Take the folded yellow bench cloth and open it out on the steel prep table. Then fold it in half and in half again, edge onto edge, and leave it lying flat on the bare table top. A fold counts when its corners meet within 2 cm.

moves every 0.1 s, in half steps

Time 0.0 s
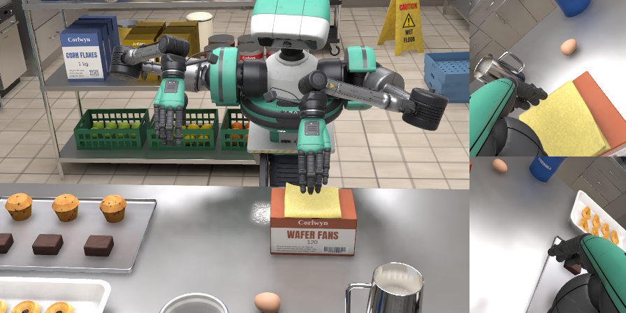C529 R459665583501600500492500400096t515488623i521606624m504606625r487607622l472604602e411648670 L538678544500600500507500600096t515512623i521394624m504394625r487393622l472396602e619657588

Lm500501500r500501500
Rt500506501i500494501m500494500r500494500l500496502 L513498503t500494501i500506501m500506500r500506500l500504502
Rt500511501i500489501m500488500r500488500l500491504 L534496506500502500500t500489501i500511501m500512500r500512500l500509504
Rt500511501i500488501m500488500r500488500 L558492510t500489501i500512501m500512500r500512500l500508504
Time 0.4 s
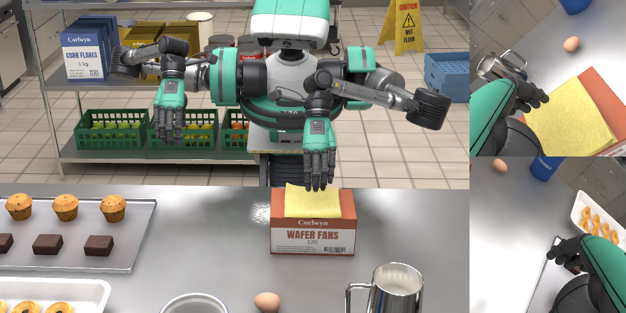C529 R459665583501600500492500400087t515496624i521597626m504598625r488598622l472598605e411648670 L543677544500600499508500600087t515504624i521403626m504402625r488402622l472402605e622658590

Rt500512500i500488500m500488500r500488500 L578490514500504500500t500487500i500512500m500512500r500512500
Rt500512500i500489500m500488500r500488500l501495503 L590488515500504500500t500488500i500512500m500512500r500512500l501505503
Rt500512500i500489500m500488500r500488500l501491503 L593490516502504500500t500488500i500511500m500512500r500512500l501510503
Rt500513500i500489500m500488500r500488500l501486503 L590488515502504500500t500487500i500511500m500512500r500512500l500513503e575500556
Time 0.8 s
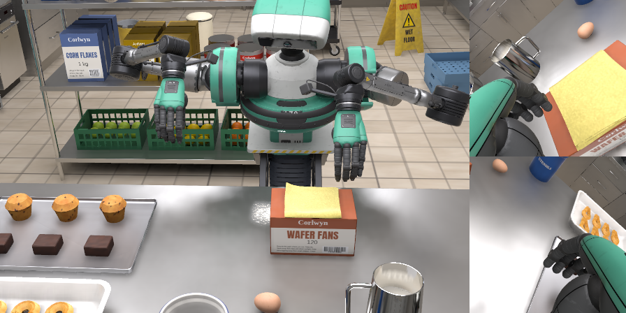C529 R459665583501600500492500400059t515510624i521583626m504584625r488584622l473590609e411649670 L562675548500600500510500599058t515490624i521417626m504417625r488416622l473412609e637660598

Rt500511500i500488500m500488500r500488500l500484501 L590488515500504500500t500489500i500512500m500512500r500512500l500510501
Rt500510500i500488500m500488500r500488500l500488500 L590488515500504500500t500490500i500512500m500512500r500512500l499506499
Rt500509500i500493500m500490500r500493500l500489500 L592490514502504500500t500491500i500505500m500507500r500507500
Rt500508500i500494500m500495500r500495500l500495500 L592488514502504500500t500493500i500506500m500505500r500505500l500506499
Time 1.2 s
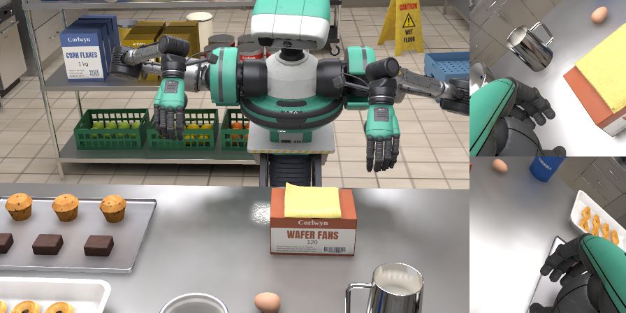C529 R459665583501600500492500400034t515522624i521571626m504570625r488571622l473573609e411649670 L581673551500600500513500599034t515478624i521428626m504429625r488429622l472421609e651660612

Rt500503500m500497500r500497500l500495500 L590488515500504500500t500497500m500503500r500503500l500509500
Ri500499500m500499500l500498500 L578490514500504500500t500501500i500501500m500501500l500505500
Rt500505499i500496499m500497499 L560492510t500493498i500505499m500503499l500504500
Rt500502500i500499500m500499500 L536496505t500498500i500501500m500501500
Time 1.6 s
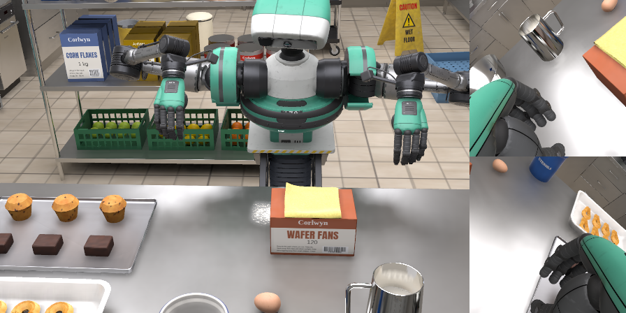C529 R459665584501600500492500400027t515526624i521567625m504567625r488569622l473570609e411649670 L597671554500600500516500599026t515474624i521433625m504432625r488431622l472428610e660660625

Rt500505499i500497499m500499499 L515498502t500494499i500504499m500502500
Rt500499500i500501500m500501500 Lt501491498i500505499m500503500
Lt500502500i500499500m500499500
Lm500499500
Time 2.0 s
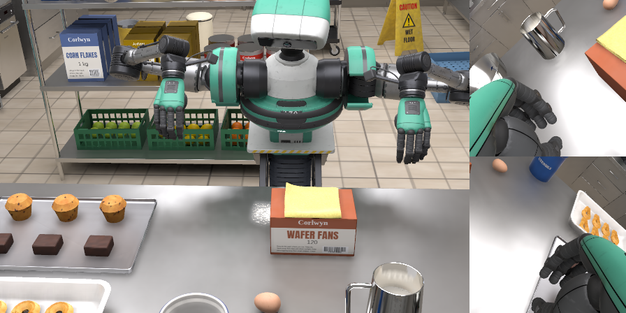C529 R459665583501600500492500400026t515527624i521567625m504568625r488569622l473570609e411648670 L597671554500600500516500599020t516469623i521435625m504433625r488431622l473429610e660660627

L500500500
R499500496499502496500
R496502491500504492500 L500500500500502500500
R494504483499506488500
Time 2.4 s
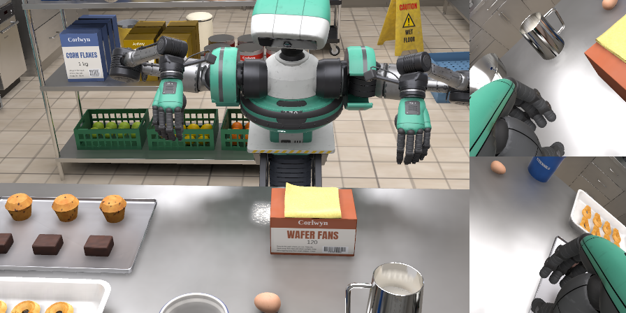C529 R459665582503600499491500400027t515526624i521567625m504568625r488569622l473570609e411650670 L597671554500600500516500599027t515474624i521433625m504432625r488431622l473429610e660660627

R494506477498506482500
R497510470499508478500e494560467
R501516461500508475500e495562454
R509520452502508473500e502560448
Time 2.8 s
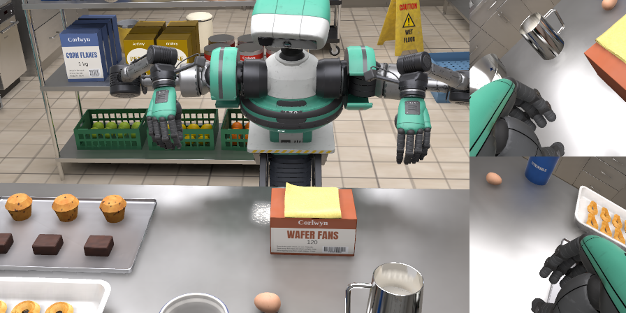C529 R459668575522598498484502401027t515526624i521567625m504568625r488569622l473570609e410660663 L597671554500600500517500599027t515474624i521433625m504432625r488431622l473429610e660660627

R525522444504506472500e508564432
R543526440506504474500e516558422
R560526436508500475500e525550409
R580524433510498481500e535540401
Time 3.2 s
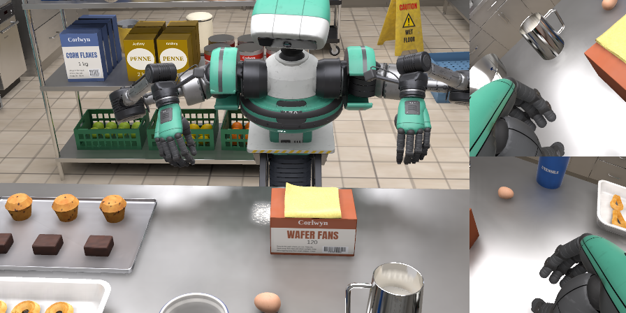C529 R469673562540591503484510402027t515526624i521567625m504568625r488569622l473570609e413673646 L597671554500600500516500599027t515474624i521433625m504432625r488431622l473429610e660660627

R601524432509496487500e547530392
R618518436509492494500e558512391
R631514447508490500500e566498393
R637508456504490507500e576482397
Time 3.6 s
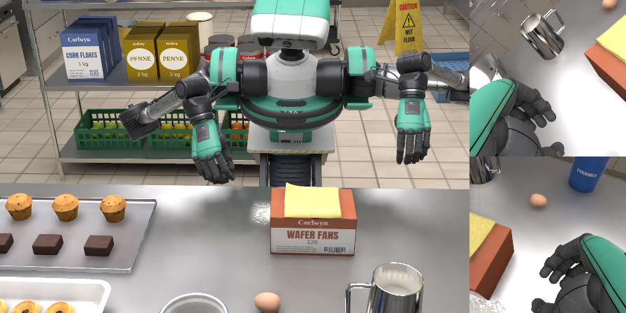C529 R495677549543590513491518402027t515526624i521568625m504568625r488569622l473570609e426676622 L597671554500600500516500599027t515474624i521433625m504432625r488431622l473429610e660660627

R640508466501492514500e582470406
R636506477499492521500e586460415
R626502485494492524500e586452430
R614504493490494527500e585448442
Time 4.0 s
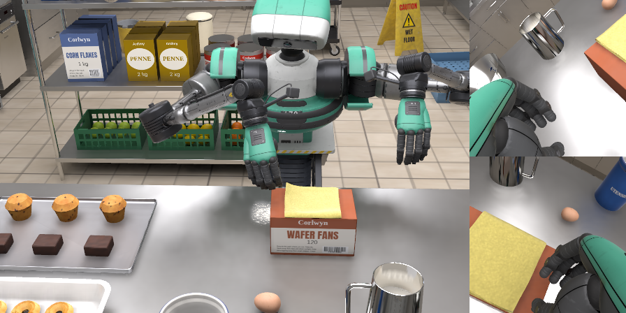C529 R523678544527595514494516401027t515526624i521568625m504568625r488569622l473570609e444668604 L598671554500600500516500599027t515474624i521433625m504432625r488431622l473429610e660660627

R600502496488498528500e580446456
R584502498488498526500e572450468
R568498500487498524500e563452478
R554500501487500522500e554462485
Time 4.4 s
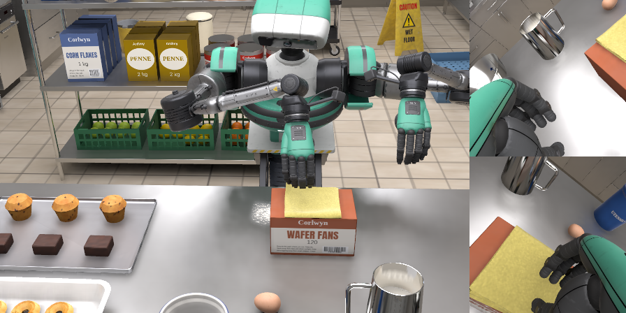C529 R539679543508600506493507400027t515526624i521568625m504568625r488569622l473570609e460656596 L598671554500600500517500599027t515474624i521433625m504432625r488431622l473429610e660660627

R539500501488500517500e545474489
R527498500490500511500e530480495
R515496501493500506500
hold
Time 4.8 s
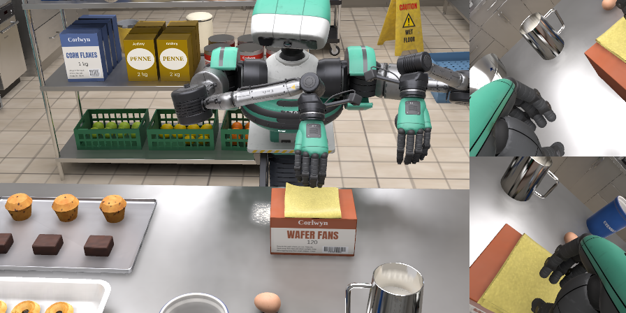C529 R544679543500600500493500400027t515526624i521568625m504568625r488569622l473570609e467652595 L598671554500600500517500599027t515474624i521433625m504432625r488431622l473429610e660660627

hold
hold
R500500500
hold
R499502504
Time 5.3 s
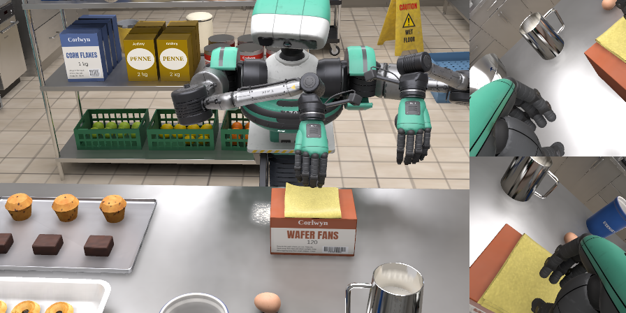C529 R544679543500600500493500400027t515526624i521568625m504568625r488569622l473570609e467652595 L597671554500600500517500599027t515474624i521433625m504432625r488431622l473429610e660660627

R496504509
R494504510
R497506505
R500510502
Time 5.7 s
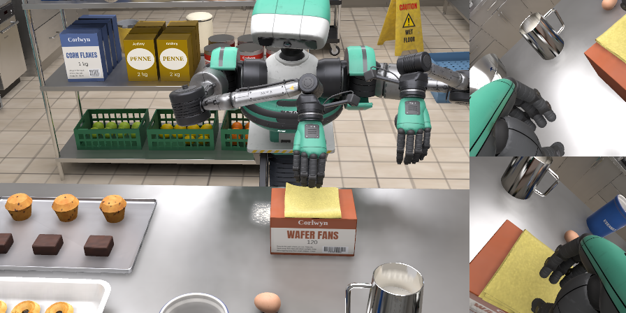C529 R543681544500600500493500400027t515526624i521568625m504568625r488569622l473570609e466652595 L597671554500600500517500599027t515474624i521433625m504432625r488431622l473429610e660660627

R500512502
R500512502
R500510500
R500510500
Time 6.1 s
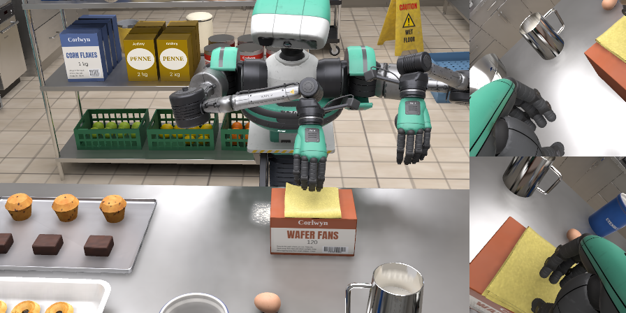C529 R544683544500600500493500400027t515526624i521568625m504568625r488569622l473570609e466654595 L597671554500600500517500599027t515474624i521433625m504432625r488431622l473429610e660660627

R498510500
R498512500
R500512500
R500510500
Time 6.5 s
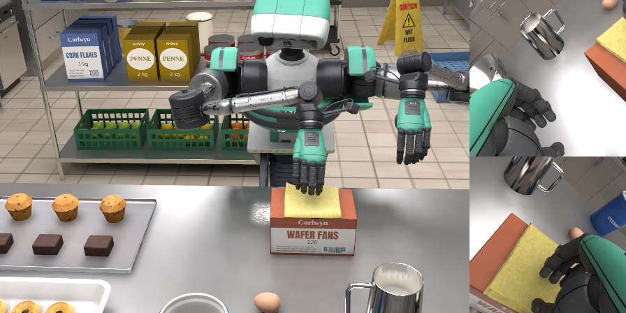C529 R543686544500600500493500400027t515526624i521568625m504568625r488569622l473570609e466655595 L597671554500600500517500599027t515474624i521433625m504432625r488431622l473429610e660660627

R500508500
R500506500
R500506502
R500506502
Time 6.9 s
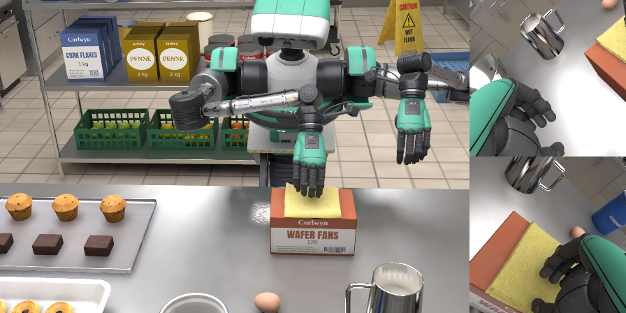C529 R544687545500600500493500400027t515526624i521568625m504568625r488569622l473570609e465656595 L597671554500600500517500599027t515474624i521433625m504432625r488431622l473429610e660660627

R500506500
R500506500
R500506500
R500498500r500498500l500498500
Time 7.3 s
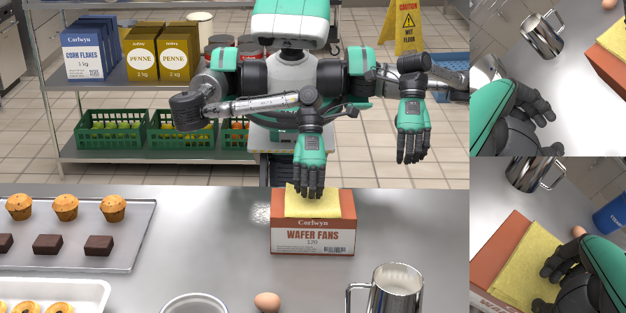C529 R544688544500600500493500400027t515526624i521568625m504568625r488569622l473570609e465657595 L597671554500600500517500599027t515474624i521433625m504432625r488431622l473429610e660660627

R500498500t501504500i500498500m500499500r500495500l500495500
Rt501509498i500496499
Rm500498499r500496500
Rt500507498i500496499r500497500l500498500
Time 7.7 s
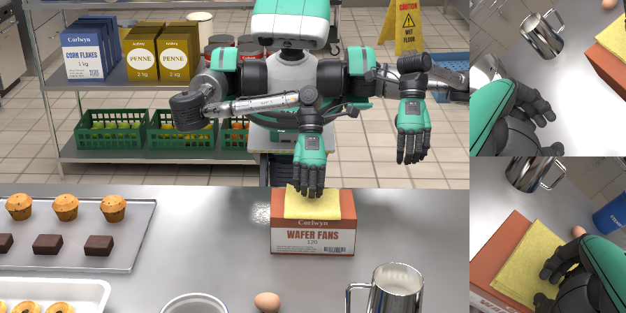C529 R544688544500600500493500400017t516534622i521564624m504567624r488563622l473566609e466656595 L597671554500600500517500599027t515474624i521433625m504432625r488431622l473429610e660660627

Ri500498500m500498500
Rt499492502i500504501m500502501r500505500l500505500
Rt499489502i500507501m500503501r500508500l500507500
Rm500504501l500507500
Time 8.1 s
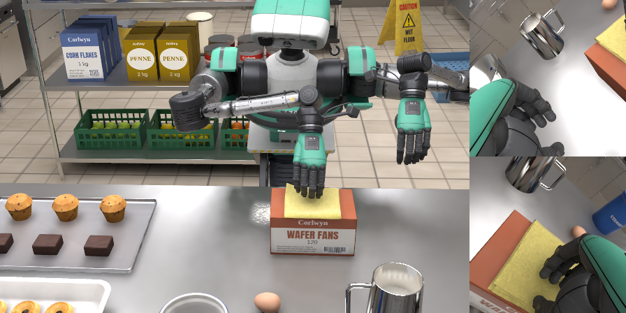C529 R544688544500600500493500400022t515530623i521566625m504567625r488567622l472569609e465656595 L597671554500600500516500599027t515474624i521433625m504432625r488431622l473429610e660660627

R498498499t500493501
Rt500495501
R500498500
R500500502
R500502502t501498500
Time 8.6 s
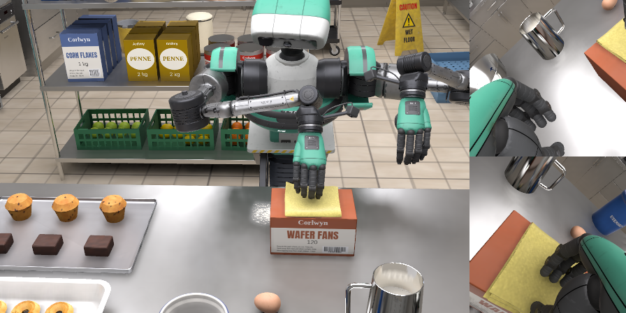C529 R543688544500600500493500400032t515523625i521569625m504570626r488570622l472572609e465656595 L597671554500600500517500599027t515474624i521433625m504432625r488431622l473429610e660660627

R500504500t501499500
R500500500
hold
Rt501500501
hold
Rt501501500
hold
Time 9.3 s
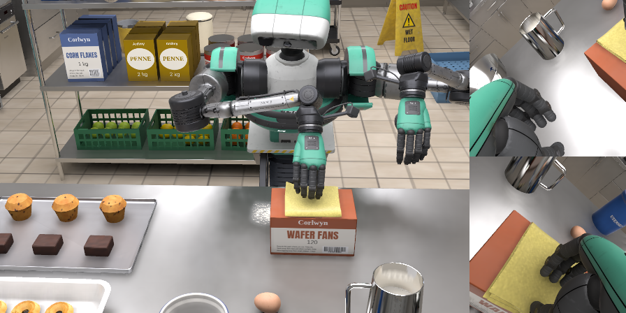C529 R543688544500600500493500400032t515523625i521569625m504570626r488570622l472572609e465656595 L597671554500600500517500599027t515474624i521433625m504432625r488431622l473429610e660660627

R500500500t501503500m500499500r500499500l500499500
Rt500506500i500496500m500495500r500495500l500495500
R500500498
R499500496t500506500m500494500r500495500l500495500
R499500496t500506500i500496501m500494500r500495500l500495500
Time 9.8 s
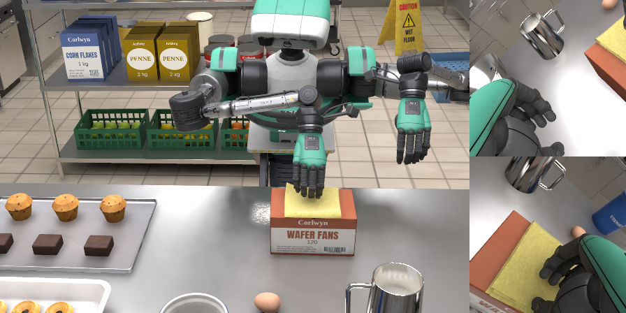C529 R543688544500600500493500400022t515528625i521566625m504565626r488565622l472567609e465656595 L598671554500600500516500599027t515474624i521433625m504432625r488431622l473429610e660660627

R499500496t500505500i500496501m500494500r500495500l500495500
R501500496t500506500i500495500m500494500r500494500l500494500
R501500496t500506499i500493499m500494499r500494500l500494500
R499500496t500506499i500493499m500494499r500494500l500494500
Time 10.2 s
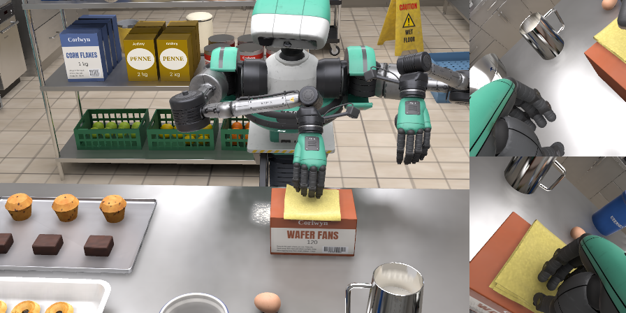C529 R544688543500600500493500400010t515534625i521560626m504557626r488559622l472561609e466657595 L597671554500600500516500599027t515474624i521433625m504432625r488431622l473429610e660660627

R499500496t500506500m500495500r500494500l501494500
Rt500504500i500495500m500496500r500494500l501494500
R500498498t500504500i500496500m500496500r500494500l500494500
R499498496t500506500i500496500m500495500r500494500l500494500
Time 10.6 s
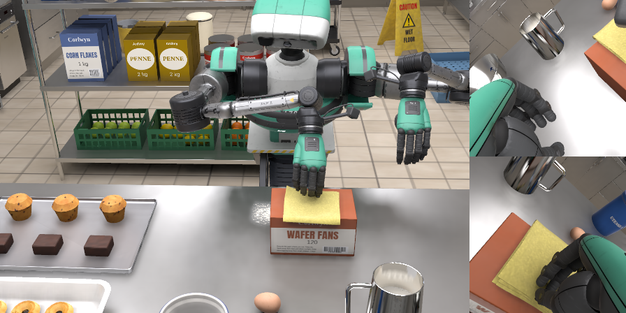C529 R543688542500600500493500400000t515540625i521554625m504552625r487551622l472553610e466657595 L597671554500600500517500599027t515474624i521433625m504432625r488431622l473429610e660660627

Rt500506500i500495500m500495500
Rt500506500i500495500m500496500
R500492500t500506499i500494499
R500480500t500507498i500496499m500498499
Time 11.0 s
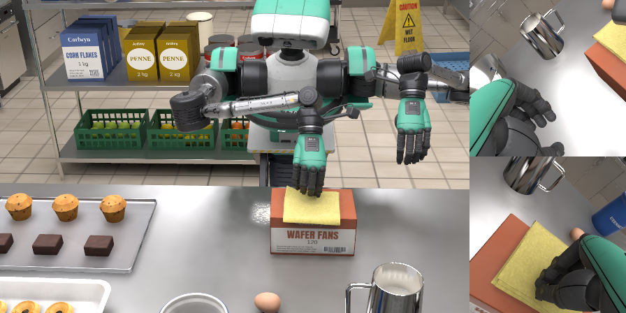C529 R543687542500600500493500400000t515542626i521552626m504548626r487547622l472549610e466656595 L597671554500600500517500599027t515474624i521433625m504432625r488431622l473429610e660660627

R500468500t501513496i499492497m500496498
R500460502t501517494i499491496m501495497
R500468502m501495498
R500482500t500503499i499498499m500501499r500502500
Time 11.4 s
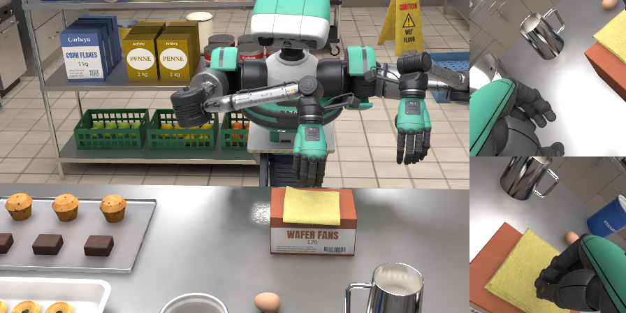C529 R543680542500600500493500400000t515544625i522551626m504548626r487547622l472549610e467653595 L597671554500600500517500599027t515474624i521433625m504432625r488431622l473429610e660660627

Rt500499499i499499499m500503499r500503500l500504500
R500500500m500502499
Rt501502499
Rt501506498i499496499m500499500
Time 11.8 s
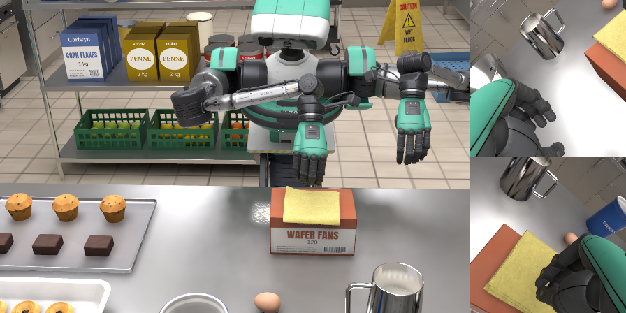C529 R543680542500600500493500400000t515542625i521552625m504550625r487550622l472553610e467653595 L597671554500600500517500599027t515474624i521433625m504432625r488431622l473429610e660660627

hold
R500502498502500500500t501503499i500498500m500501500r500503500l500502500
R499506494504502499500t500493500i500507500m500509500r500508500l498509500
R498510492t500484500i500514500m500516501r500513500l500516500
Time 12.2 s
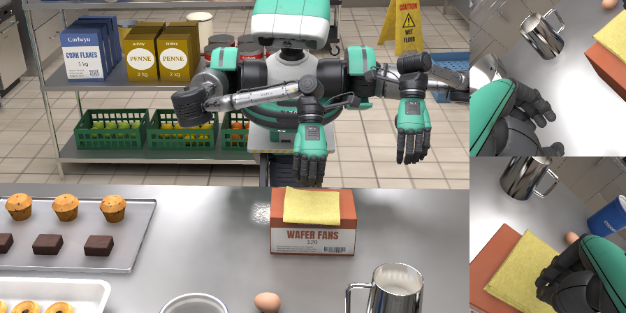C529 R543680541500600501492501400000t515542625i521553626m504552625r487553622l472556610e468653595 L597671554500600500517500599027t515474624i521433625m504432625r488431622l473429610e660660627

R498514492t500482500i500516500m500513500r500516500l500513500
R498516492i500513500m500512500l501509500
R498516492r500508500l501506500
R499516494i500502499
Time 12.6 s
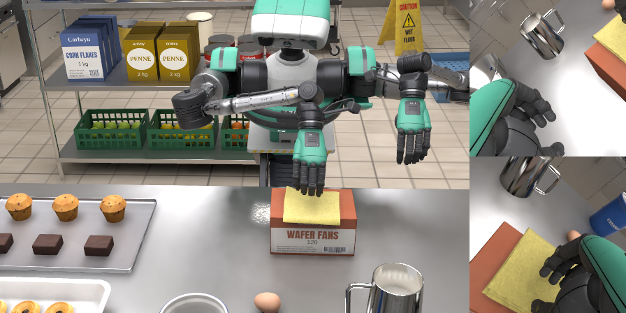C529 R543684540500600502492502400029t515525625i521569626m504568625r487569622l472570610e468655594 L597671554500600500517500599027t515474624i521433625m504432625r488431622l473429610e660660627

R499516496
R500512500
R500508500
R500504500
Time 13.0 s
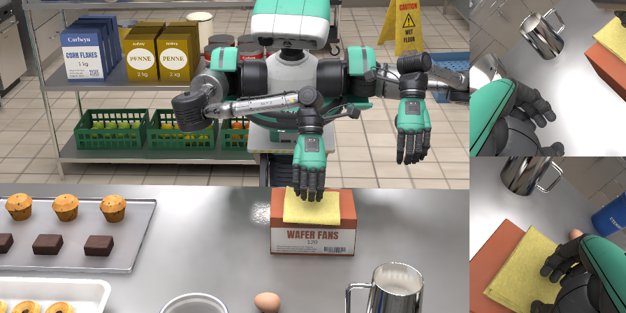C529 R543686539500600502492502400031t515524625i521569625m504570625r487570622l473572610e467657594 L597671554500600500517500599027t515474624i521433625m504432625r488431622l473429610e660660627

hold
hold
R500500502
R500504502
R500506500
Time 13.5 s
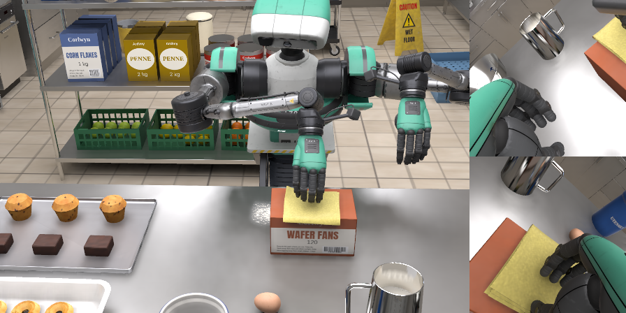C529 R543687539500600502492502400031t515524625i521569625m504570625r487570622l473572610e467657594 L597671554500600500517500599027t515474624i521433625m504432625r488431622l473429610e660660627

R500506500
R500506500
hold
R500504500
hold
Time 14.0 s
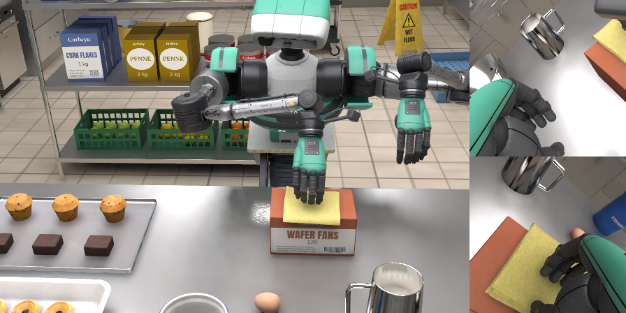C529 R543688539501600502492502400031t515524624i521569625m504569625r487570622l473572610e467658594 L597671554500600500517500599027t515474624i521433625m504432625r488431622l473429610e660660627

hold
Rt501500500
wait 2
R500504500502500501500
R500504500504500501500
R500502500506500501500
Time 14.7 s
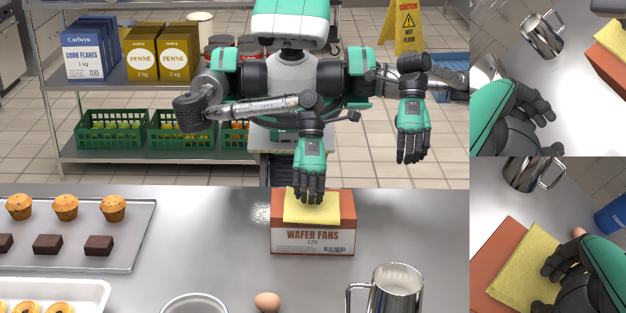C529 R543688539500600504492504400031t515524624i521570625m504570625r487570622l473572610e468657594 L597671554500600500516500599027t515474624i521433625m504432625r488431622l473429610e660660627

hold
R500504500502498500500i500500501
hold
R500504502502500500500i500501501m500501500
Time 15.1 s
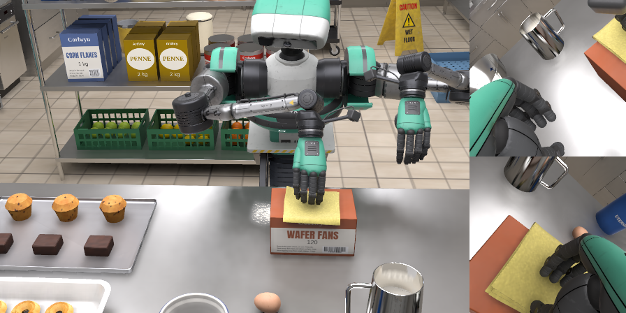C529 R543688539500600505493505400031t515524624i521569626m504570625r487570622l473572610e468658594 L597671554500600500517500599027t515474624i521433625m504432625r488431622l473429610e660660627

R500504500
R500504500
R500504500500500500500t500503500i500496500m500497500r500496500l500498500
R500504500498500500500t500505500i500493500m500495500r500494500l500496500
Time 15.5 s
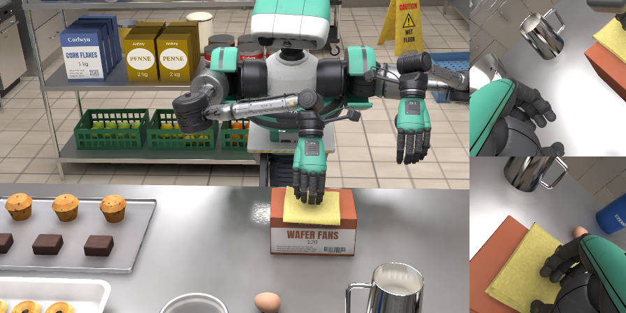C529 R543688539501600505492505400029t515525624i521568626m504569625r487569622l473572610e468658594 L597671554500600500517500599027t515474624i521433625m504432625r488431622l473429610e660660627

R500504500498500500500t500505500
R500504498t500505500i500493499m500495500r500494500l500495500
Rt500505500i500492499m500495500r500494500l500494499
R499504496r500494500
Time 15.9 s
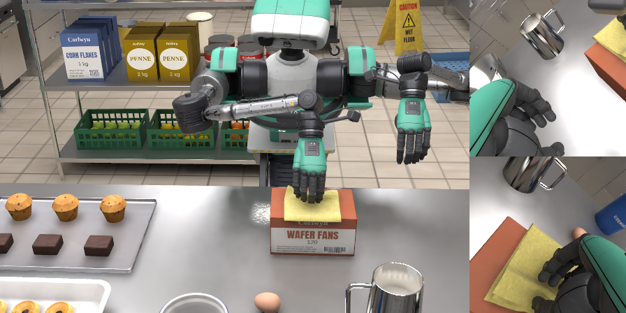C529 R543688539500600504492504400017t515529625i521560625m504562625r487561622l473565609e468658594 L598671554500600500516500599027t515474624i521433625m504432625r488431622l473429610e660660627

Rt500506500i500495500m500495500r500494500l500494500
R499504496t500506499i500495500m500495500r500494500
R499504496502500500500t500507499i500495500m500495500r500494499l500496500
R499504496t500507499i500494500m500495500r500494499l500494500
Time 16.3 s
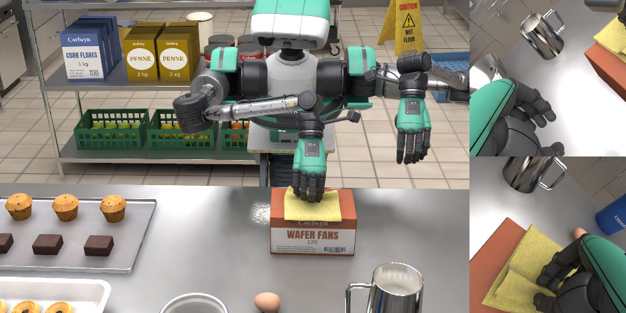C529 R543688538501600504492505400008t515534625i521555626m504557625r487554622l472560609e468658594 L597671554500600500517500599027t515474624i521433625m504432625r488431622l473429610e660660627

R499502496502500501500i500494499m500495500r500494500
R499502496t500505500i500493499m500495500r500495500l500495500
Rt500505500i500494498m500495500r500496500l500494500
Rt500506500m500495500l500494500
